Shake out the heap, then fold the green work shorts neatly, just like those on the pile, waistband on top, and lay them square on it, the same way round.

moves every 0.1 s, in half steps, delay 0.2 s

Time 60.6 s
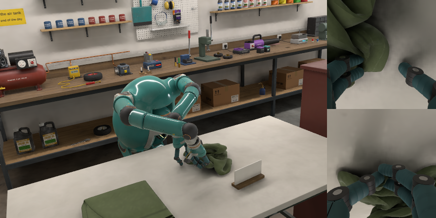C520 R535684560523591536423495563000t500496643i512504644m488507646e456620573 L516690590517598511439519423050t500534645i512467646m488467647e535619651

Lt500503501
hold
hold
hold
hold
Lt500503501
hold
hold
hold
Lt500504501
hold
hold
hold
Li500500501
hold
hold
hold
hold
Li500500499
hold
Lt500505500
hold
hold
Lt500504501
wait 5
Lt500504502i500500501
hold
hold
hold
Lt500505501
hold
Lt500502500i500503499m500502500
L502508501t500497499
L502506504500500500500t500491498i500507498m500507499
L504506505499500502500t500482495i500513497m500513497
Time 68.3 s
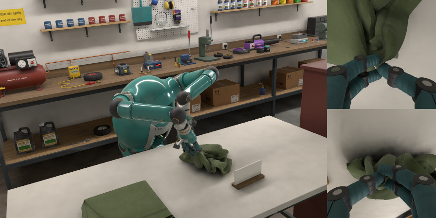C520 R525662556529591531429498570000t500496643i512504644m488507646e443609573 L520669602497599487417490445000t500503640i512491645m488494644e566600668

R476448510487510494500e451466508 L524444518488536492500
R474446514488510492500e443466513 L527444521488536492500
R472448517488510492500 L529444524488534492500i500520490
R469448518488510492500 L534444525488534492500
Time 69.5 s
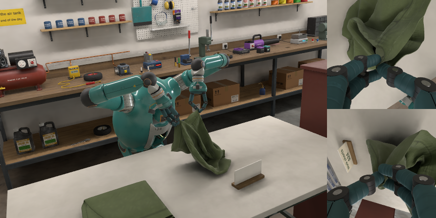C520 R507627567547588498449528581000t500496643i512504644m488507646e410596581 L541631617493592463403502525000t500502640i512491645m488494644e586589700

R486468514493506496500 L521464512493520496500
R495490504498502499500 L507488504498508499500
hold
R501500498
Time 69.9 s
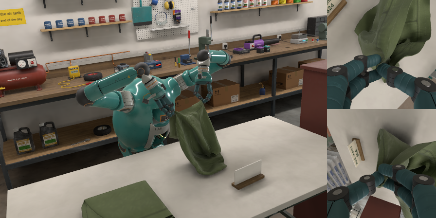C520 R504620570550586491454535582000t500496643i512504644m488507646e406596583 L546623620489591459408507540000t500502640i512491645m488494644e589589705

hold
hold
hold
hold
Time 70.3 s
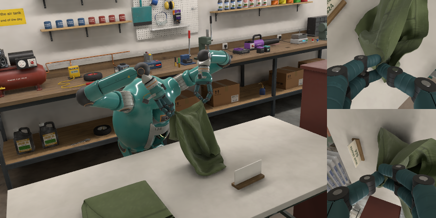C520 R504620570550587492454534582000t500496643i512504644m488507646e406596583 L546623620489591459408507540000t500502640i512491645m488494644e589589705

hold
L500500500
hold
hold
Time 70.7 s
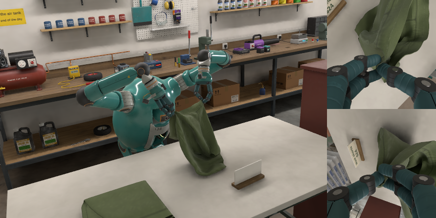C520 R504620570549587492454534582000t500496643i512504644m488507646e406596583 L546623619489591459408507540000t500502640i512491645m488494644e589589705

hold
hold
hold
hold
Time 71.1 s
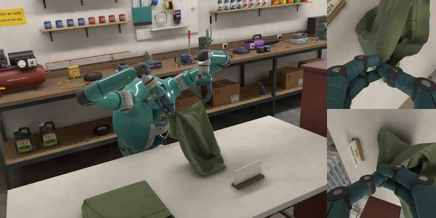C520 R504620570549587492454534582000t500496643i512504644m488507646e406596583 L546624619489591459408507540000t500502640i512491645m488494644e589589705

hold
hold
hold
hold
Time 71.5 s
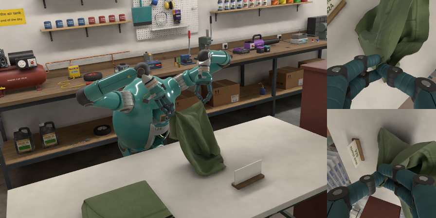C520 R504620570549587492454534582000t500496643i512504644m488507646e406596583 L546624619489591459408507540000t500502640i512491645m488494644e589589705

hold
hold
R509472516498502496500 L512492503494508501500
R519444529494504494500 L525486509489518505500
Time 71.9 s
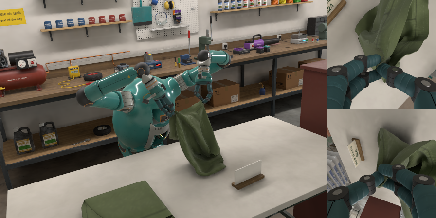C520 R504620570549587492454534582000t500496643i512504644m488507646e406596583 L546624619489591459408507540000t500502640i512491645m488494644e589589705

R523436537493506493500 L532484514490520508500
R524438536494506491500e520472506 L529484510490520508500
R521440533497504491500e519472508 L524486507490520508500t500482489
R519442532497504491500e524478504 L523488506489520505500
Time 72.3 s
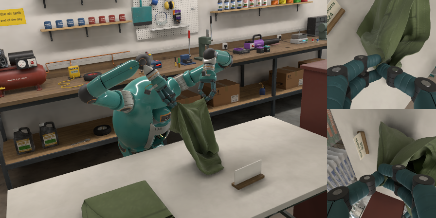C520 R509607577554583486459540582000t500496643i512504644m488507646e410591584 L552620621479587455415506552000t500502640i512492645m488494644e593594712

R522446532496504492500e529482500 L521488504489520505500
R522448532494504491500e531482501 L519490503490520508500
R522448532494504491500e532484500 L516496501490522508500
R520452531496504492500e534486499 L513498499488520507500
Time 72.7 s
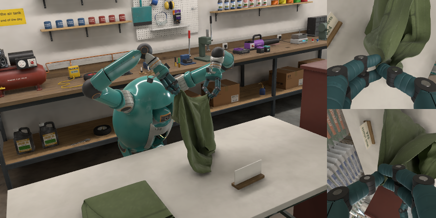C520 R514595584558579482464546581000t500496643i512504644m488507646e416586584 L556618622468582453423507564000t500502640i512492645m488494644e596598716

R522454529496504492500e533480505 L511498495488518507500
R522456529496504492500e534480506 L509500494489516509500
R522454529496504492500e538482504 L506500494488516511500
R523458527497504493500 L506500494488516511500
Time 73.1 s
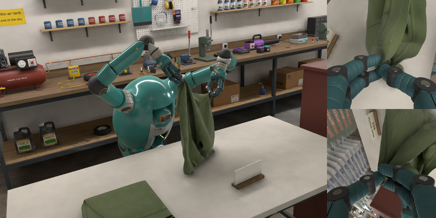C520 R519585590562575477469551581000t500496643i512504644m488507646e424583585 L558617621456576451433508573000t500502640i512492645m488494644e598604717

R523460527497504493500 L506502494489514509500
R523462527497504493500 L503502495489514509500
R523462527496504492500 L503502495486516510500
R521464526496504492500e538486508 L504502493486516510500
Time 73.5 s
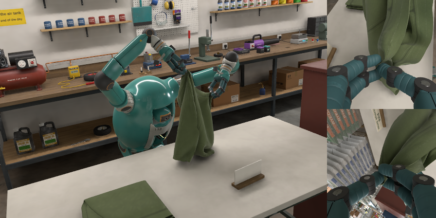C520 R524576596565571473474554580000t500496643i512504644m488507646e431578587 L559617620445568451441510580000t500502640i512492645m488494644e600609717

R521466526498504492500 L503502492489516509500
R520472523497504493500 L500502493489514509500
R512482515 L501502496493508507500
hold
